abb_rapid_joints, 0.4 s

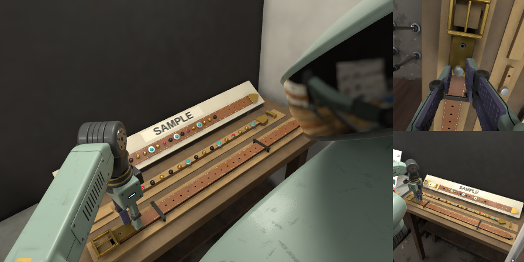R joints -90 110 74 126 65 90 -137, 561 134 38, 0 0 -100, 99 14 0, 22. Torso joints 580. Base. Camera 139 205 576, 67 -44 -60, -60 -80 -8
MoveAbsJ [-90.0,109.9,74.2,125.9,64.9,90.3,-136.9], vmax, fine, tool0;
g_MoveTo 22.1;
Set_torso [579.7];
Set_base [0.0,0.0,0.0];

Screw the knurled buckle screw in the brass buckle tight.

MoveAbsJ [-90.0,110.0,74.2,125.9,64.8,90.2,-137.4], vmax, fine, tool0;
g_MoveTo 0.2;
